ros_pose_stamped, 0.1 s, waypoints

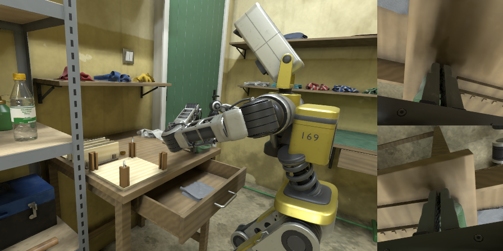R 442 -224 832, 0 14 -99, -100 -1 0, 4. L 441 -60 829, -1 -14 -99, 100 0 -1, 4. Base. Camera -130 791 1182, 57 -79 -22, -80 -59 6
right_pose: {position: {x: 0.4423, y: -0.2244, z: 0.8317}, orientation: {x: -0.707, y: 0.703, z: 0.052, w: 0.050}}
right_gripper: {position: 0.0043}
left_pose: {position: {x: 0.4405, y: -0.0597, z: 0.8293}, orientation: {x: 0.704, y: 0.707, z: -0.051, w: 0.046}}
left_gripper: {position: 0.0040}
base: {forward: 0.0000, left: 0.0000, turn_left: 0.000}

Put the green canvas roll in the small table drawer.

right_pose: {position: {x: 0.4416, y: -0.2238, z: 0.8406}, orientation: {x: -0.710, y: 0.700, z: 0.055, w: 0.051}}
right_gripper: {position: 0.0031}
left_pose: {position: {x: 0.4404, y: -0.0599, z: 0.8387}, orientation: {x: 0.705, y: 0.706, z: -0.052, w: 0.047}}
left_gripper: {position: 0.0023}
base: {forward: 0.0001, left: 0.0000, turn_left: 0.000}
